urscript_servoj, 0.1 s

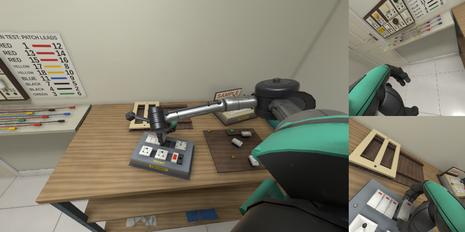R joints 80 60 -96 120 40 -91 114, 465 -259 91, 2 1 -100, 66 -75 1, 41, tips 15 18 124, 24 74 125, 6 74 125, -10 42 56, -22 42 51. L joints 60 108 -50 104 102 -58 0, 424 520 298, 0 0 -100, -100 0 0, 55, tips 15 -12 124, 24 -81 126, 6 -82 125, -10 -40 66, -21 -39 60. Torso joints 332. Base. Head -35 37. Camera 109 -50 551, 62 -46 -63, -58 -82 3
servoj([1.3881, 1.0484, -1.6788, 2.0876, 0.6930, -1.5935, 1.9864]) # right
rq_move(147) # right
set_thumb([0.015, 0.018, 0.124]) # right
set_index([0.024, 0.074, 0.125]) # right
set_middle([0.006, 0.074, 0.125]) # right
set_ring([-0.010, 0.042, 0.056]) # right
set_little([-0.022, 0.042, 0.051]) # right
servoj([1.0416, 1.8799, -0.8720, 1.8096, 1.7716, -1.0153, 0.0014]) # left
rq_move(110) # left
set_thumb([0.015, -0.012, 0.124]) # left
set_index([0.024, -0.081, 0.126]) # left
set_middle([0.006, -0.082, 0.125]) # left
set_ring([-0.010, -0.040, 0.066]) # left
set_little([-0.021, -0.039, 0.060]) # left
set_torso([0.332])
set_base([0.000, 0.000, 0.0000])
set_head([-0.6170, 0.6407])

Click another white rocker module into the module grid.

servoj([1.3729, 1.0568, -1.6885, 2.0875, 0.6619, -1.5631, 1.9859]) # right
rq_move(186) # right
set_thumb([0.016, 0.030, 0.122]) # right
set_index([0.023, 0.069, 0.124]) # right
set_middle([0.006, 0.067, 0.123]) # right
rq_move(109) # left
set_thumb([0.015, -0.011, 0.124]) # left
set_base([0.000, 0.000, -0.0001])
